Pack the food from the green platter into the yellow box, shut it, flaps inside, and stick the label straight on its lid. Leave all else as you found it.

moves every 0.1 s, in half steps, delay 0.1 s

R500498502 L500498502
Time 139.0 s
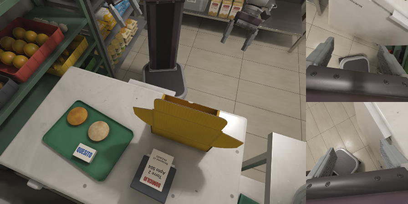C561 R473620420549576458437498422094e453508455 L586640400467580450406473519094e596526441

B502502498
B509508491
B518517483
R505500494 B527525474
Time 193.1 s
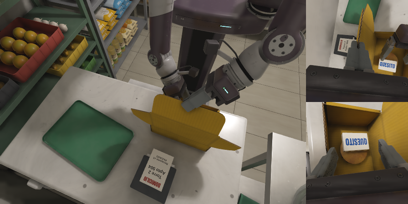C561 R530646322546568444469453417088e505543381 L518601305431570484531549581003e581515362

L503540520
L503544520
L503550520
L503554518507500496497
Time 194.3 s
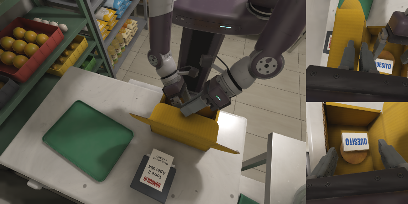C561 R530646322546569444469453417088e505543381 L520616309431571484532549581016e579522359

L499504504502500499505
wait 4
R501500502500500500460 L503486512502498499516
R501496502500500500460 L508468521
R496478501498502501460 L510452522
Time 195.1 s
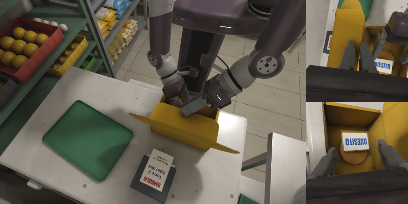C561 R530646322546569444469453417073e505543381 L520615310431571484531549581016e580521360

R488458501500502500483 L512440515
R469444506504504499500 L527436507
R449438512507508496500 L545438496502498499500
R430442519513514494500 L563452481506494498500
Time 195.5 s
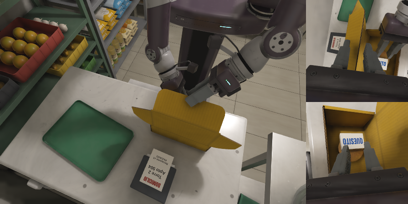C561 R527639322545569444468454417031e504536384 L524603313431571484531549582031e584513367

R415452523517520493500 L575472470512490499500
R407458525518522491500 L577496456520482497500
R407458525520522490500 L572516445524476496500
R406458521521522492500 L569524442526474495500
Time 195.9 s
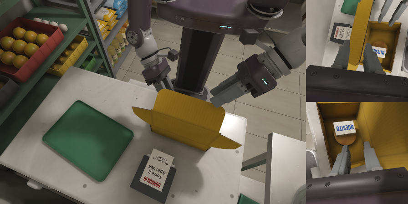C561 R510628327542572445455465418031e495525389 L538597306433573484525541588031e591510366

R407458515521522492500 L568528444526474495500
R410458495523524492500 L568532444525474493500
R416462471523524492500 L562538446525474493500
R434474445521522492500 L552552453524476496500
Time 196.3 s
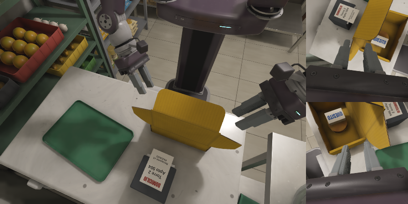C561 R490619329538578450440480423031e487517393 L553603294439578487509523597031e595515356

R453490432517520493500 L537564461518480497500
R481508443510512497500 L524562473514486496500
R500518463504506499500 L516548483510490497500
R506514484 L509524494504494499500
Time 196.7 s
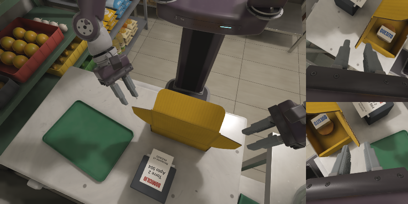C561 R480617317536582456429493429031e482520386 L561615285443581491496508600031e598525345

R504504499498500501500 L502506501
hold
hold
R503508503500502500497 L488506501499502498497
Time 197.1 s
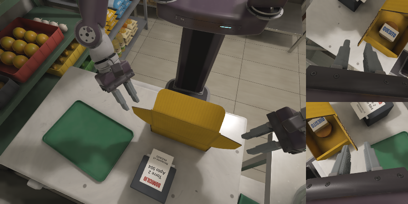C561 R480619315536582455429493430031e482522384 L562618284443582491493506600031e598528344

R507518504500504500500 L480516503
R513526501500504500497 L477524508500502500497
R518526497 L478528512
R518522499500500500497 L482524511498500501497
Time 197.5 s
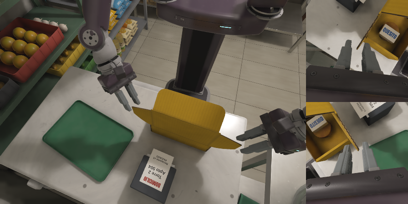C561 R482622315535582455428493431025e483523383 L558622284444582492494506600025e596530343

R515516500 L488516509
R509508502500500500497 L496506507500500500497
L499500504
R503498503500500500497 L501498504500500500497
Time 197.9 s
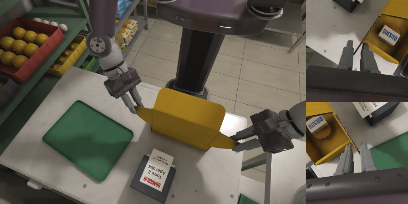C561 R485626314535582455427494431019e484526381 L555626286444582491494507600019e594531342

R503498505 L502498506
R503498505500500500497 L502498506500500500497
R504498507500502500500 L502498506
R504498507499502498497 L502498508500498500497
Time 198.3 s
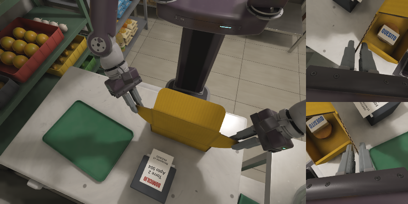C561 R485626315535582455427494432014e484525381 L556626287444582492495507600014e594531342

R505498509501502498500 L503498510502496499500
R507498511501506498497 L502498514504494501497
R510498514503510495500 L503498518504492501500
R513498517506514492500 L502498522509486502497
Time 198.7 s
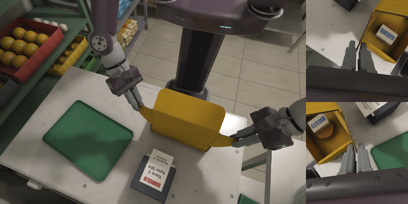C561 R486626316535582455426495433009e484525382 L556626288444582492492505600010e594530343

R517496518508520490497 L499496527513480503500
R521496517509524487500 L495496526518474504497
R521496517512528484497 L495496528519472503500
R521498515514530484500 L495498526522470504500
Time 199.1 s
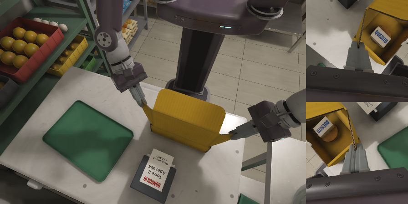C561 R489626320535582454417504444003e486522383 L556625293444582491478496598002e594527345

R523498515514530482500 L493500527522470504500
R526500514511532478507 L489502528522470506500
R528502511510532477500 L487502528523470508507
R530502511512530476507 L485504529525470508507
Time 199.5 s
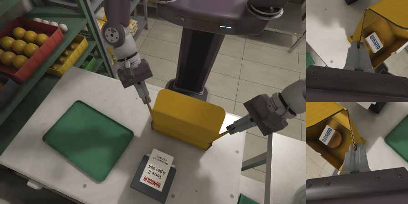C561 R493625322532583454408516465004e489520385 L555625297445583489457483589004e593524348

R529504509513530478507 L483504527525470508507
R529506509511532478507 L484506527523470508507
R528508511510532477507 L485508529523468508507
R528508511508532477507 L485508529522468511507
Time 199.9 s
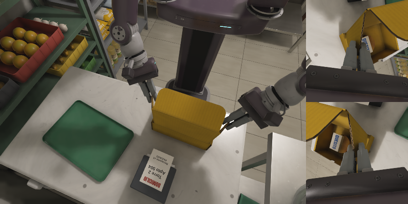C561 R498625323532581451405531488010e492519385 L552625302443581487440469574010e592522350

R530510511507532479507 L484510527520468511507
R530510511505532480507 L484510527516470512507
R528512513501528481507 L487512528512472513507
R523514517492518488507 L493514527502482514507
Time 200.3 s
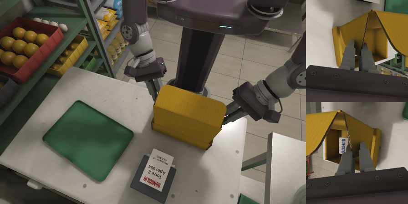C561 R504627325531579447410543512016e495520386 L549626307441579483427458554014e591522352

R520518520484510496507 L497518528493490512507
R514524521480504503500 L501524529486496510500
R512526522479500506500 L505526526482500509500e505524495
R510528520481496507500 L508530523483504507500
